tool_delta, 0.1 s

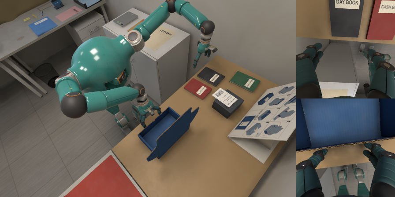R -91 832 392, 20 94 -26, -80 1 -60, 92, tips 0 -56 145, 12 54 147, -12 54 147. L 244 772 776, 0 100 0, -72 0 -70, 117, tips 0 68 146, 12 -66 147, -12 -66 147. Base. Camera 1678, -12 83 54, 99 14 0

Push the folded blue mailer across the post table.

R500500500500500500501t500501500i500500500m500500500 L500500500500500500501t500500500i500500500m500501500 B507500500
